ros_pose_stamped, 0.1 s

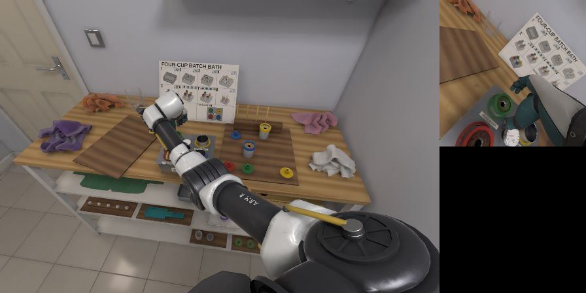R 694 -301 140, 1 0 -100, 86 -51 1, 67, tips 15 6 125, 24 88 126, 6 88 126, -10 40 65, -22 39 58. Base. Head -37 45. Camera 59 -53 695, 57 -43 -71, -60 -80 0
pose: {position: {x: 0.6940, y: -0.3005, z: 0.1402}, orientation: {x: 0.868, y: 0.496, z: 0.006, w: 0.001}}
gripper: {position: 0.0668}
thumb: {thumb_x: 0.0152, thumb_y: 0.0060, thumb_z: 0.1247}
index: {index_x: 0.0236, index_y: 0.0878, index_z: 0.1258}
middle: {middle_x: 0.0063, middle_y: 0.0877, middle_z: 0.1256}
ring: {ring_x: -0.0097, ring_y: 0.0404, ring_z: 0.0646}
little: {little_x: -0.0217, little_y: 0.0395, little_z: 0.0581}
base: {forward: 0.0000, left: 0.0000, turn_left: 0.000}
head: {pan: -0.648, tilt: 0.779}

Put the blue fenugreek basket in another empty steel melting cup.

pose: {position: {x: 0.6637, y: -0.3357, z: 0.1562}, orientation: {x: 0.894, y: 0.448, z: 0.006, w: 0.001}}
gripper: {position: 0.0665}
thumb: {thumb_x: 0.0152, thumb_y: 0.0064, thumb_z: 0.1248}
index: {index_x: 0.0237, index_y: 0.0887, index_z: 0.1258}
middle: {middle_x: 0.0062, middle_y: 0.0886, middle_z: 0.1256}
ring: {ring_x: -0.0097, ring_y: 0.0402, ring_z: 0.0654}
little: {little_x: -0.0213, little_y: 0.0393, little_z: 0.0591}
base: {forward: 0.0001, left: 0.0000, turn_left: 0.000}
